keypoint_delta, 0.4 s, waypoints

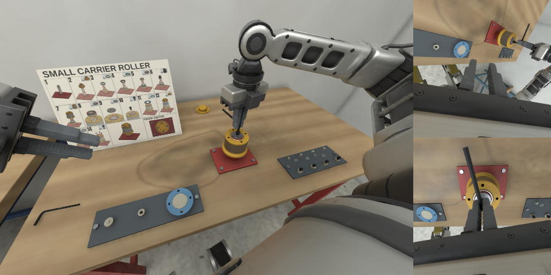R 95 262 329, 0 100 -1, 88 0 47, 5. L -210 181 162, 63 71 32, 63 -71 32, 22. Base. Camera 420, 0 70 71, 100 0 0

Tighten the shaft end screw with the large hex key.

R506500499506500523497500481 L500500500500500500500500500 B500500500
